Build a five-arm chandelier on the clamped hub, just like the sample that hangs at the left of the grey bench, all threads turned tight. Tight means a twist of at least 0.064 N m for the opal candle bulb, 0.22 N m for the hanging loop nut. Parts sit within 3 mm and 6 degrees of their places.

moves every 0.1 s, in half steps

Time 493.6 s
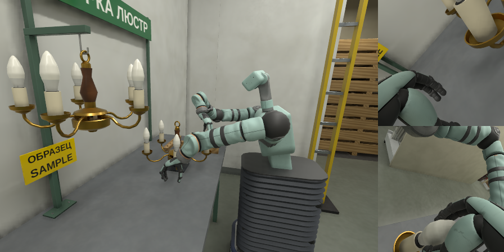C514 R526573490500600500539500408035t513515605i520563605m505563605e552560564 L484606428500600500596500473045t512490604i520432605m506432605e570536394

R504496500500458500500t500504500i499500500m500501500
Rt500501500i500499500m500499500
R502496504500500502500t501508498i499496499m500496499
Rt501515496i499492498m500492498
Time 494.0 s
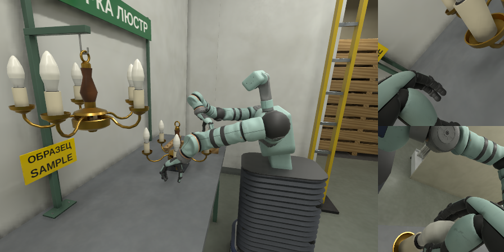C514 R526573490500600500556500417031t513518604i520562605m505562605e552557560 L484605428500600500596500473045t512490604i520432605m506432605e570536394

R504498502500500500500t501518495i499490498m500491497
Rt501516496
Rt501517495i499490498m500491497
R502496502500520500500t501517496
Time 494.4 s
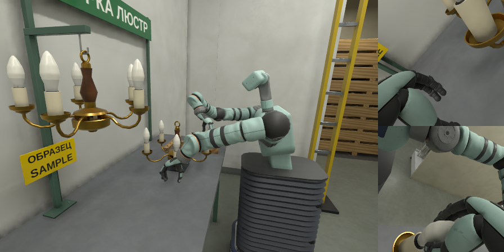C514 R526573490500600500554500416028t513520604i520560605m506561605e552558560 L484606428500600500596500473045t512490604i520432605m506432605e570536394

R502498502500562500500e494530543
R502498504500594502500m499491498
R502498504500604500500
R502498502498604500500e499496550
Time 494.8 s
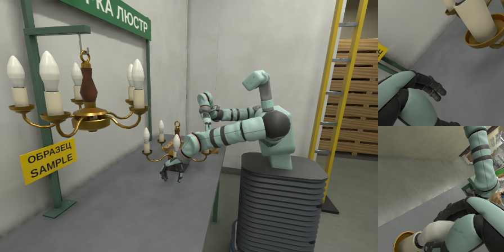C514 R526573490500600501488501401028t513520604i520560605m505560605e551561572 L484605428500600500596500473045t512490604i520432605m506432605e570536394

R502498502498604500500
R502498502500604500500
R502498502500604500500e502434498
R502498502498604500500
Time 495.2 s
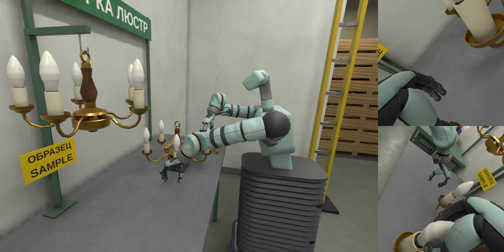C514 R526574489501600500421501439028t513520604i520560605m505560605e551551576 L484606428500600500596500473045t512490604i520432605m506432605e570536394

R500498502498604500500
R500498502500584500500e515430452
R500498502500544502500e505486467
Rt501517495i499492498m500493497e495528486
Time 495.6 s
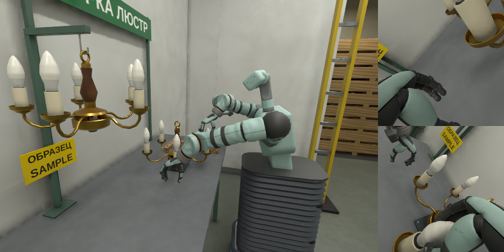C514 R526573489500600500401500483028t513519604i520560605m505559605e554538569 L484606428500600501596500473045t512490604i520432605m506432605e569536394

R502498504500528500500t501508498i500496499m500497499
R502498504500570498500t501500500i500501500m500501500e521446448
R502496502500570500500t499500500e520456446
R502496500500534502500t499499500i499502500m500502500
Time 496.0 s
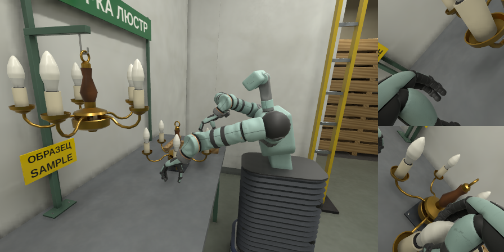C514 R526573490500600500402500522031t513517604i520561605m505561605e556532560 L484606428500600501596500473045t512490604i520432605m506432605e570536394

R502498502500480500500t500499500i500503500m500503500
R502498504500430500500t501498500i500504500m500504500
R502498504498402500500t500495500i500504500m500504500e470610561
R502498502498396500500t500496500m500503500
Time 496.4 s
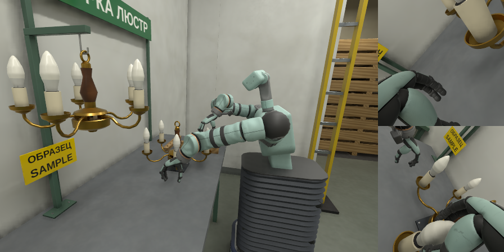C514 R526574490501600500405501469039t513514605i520565605m505565605e552545568 L483605429500600500596500473045t512490604i520432605m506432605e569536394

R502498502500396500500t500498500e490584543
R504498500500394500500e496552539
R504496500498394500500
R500494502498394500500
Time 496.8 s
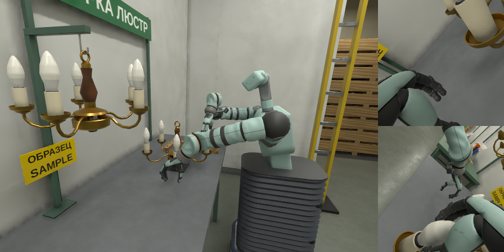C514 R526574490500600501456501410041t513512604i520566605m505566605e551559576 L484606428500600500596500473045t512490604i520432605m506432605e570536394

R500496502498396500500
R502498502498396500500t500501500
R504498500500396500500t500506500i500495500m500496500
R504498500500396500500
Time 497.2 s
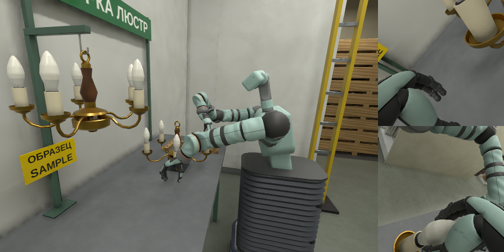C514 R526574490500600501534501406036t513515605i520563605m505564605e551562567 L484606428500600500596500473045t512490604i520432605m506432605e570536394

R504496500498422500500m500496500
R504496502498466500500t500504500i500501500m500496500
R504496504500520502500i500499500m500499500
R502498504502572502500t500510498i500496499m500497499e495528549
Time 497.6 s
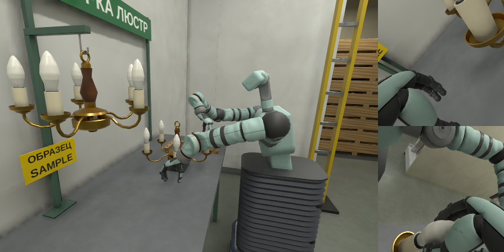C514 R526574490500600500543500409031t513518605i520562605m505561605e552559562 L484606428500600500596500473045t512490604i520432605m506432605e570536394

R502498504502598500500t501516496i499492499m500494498
R504496502500606500500t502518495i499491498m500492497
R504496500498606500500e499472562
R502496500498604500500t502517495i499489498m500490497
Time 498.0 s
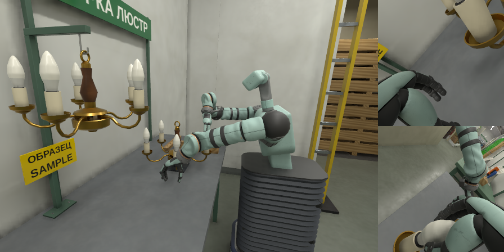C514 R526574490501600501465501406028t512520604i520561605m505561604e551559575 L484606428500600500596500473045t512490604i520432605m506432605e570536394

R502496502498604500500i499490498
R504496502498604500500t502518495
R504496500500604500500
R502496500500604500500e518410444
